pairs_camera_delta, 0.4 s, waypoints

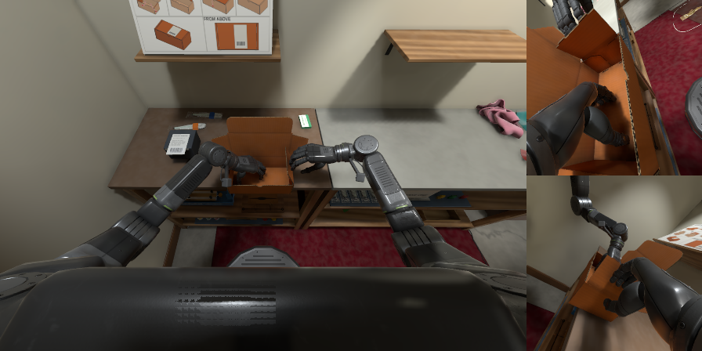R 132 -24 654, -54 41 73, -84 -31 -44, 35, tips 15 22 125, 21 71 125, 3 72 125, -12 73 122, -28 75 109. L -52 16 731, 1 51 86, -96 26 -14, 77, tips 15 0 125, 21 -88 126, 4 -96 125, -13 -97 122, -28 -97 106. Base. Head 0 58. Camera 1411, 0 -52 -86

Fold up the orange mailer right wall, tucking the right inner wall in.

R: position x=-29 y=+9 z=+18 rotation rx=-0.1 ry=+3.4 rz=-5.1 grip=+1 thumb thumb_x=+0 thumb_y=+0 thumb_z=+0 index index_x=+0 index_y=+2 index_z=+1 middle middle_x=+0 middle_y=+0 middle_z=+0 ring ring_x=+0 ring_y=+1 ring_z=+0 little little_x=+0 little_y=+0 little_z=+0 | L: position x=-4 y=+13 z=+13 rotation rx=-0.6 ry=-0.4 rz=+0.4 grip=+5 thumb thumb_x=+0 thumb_y=+2 thumb_z=+0 index index_x=+0 index_y=-7 index_z=-1 middle middle_x=+0 middle_y=+0 middle_z=+0 ring ring_x=+0 ring_y=+0 ring_z=+0 little little_x=+0 little_y=+0 little_z=+0 | base forward=+0 left=+0 turn_left=+0.0
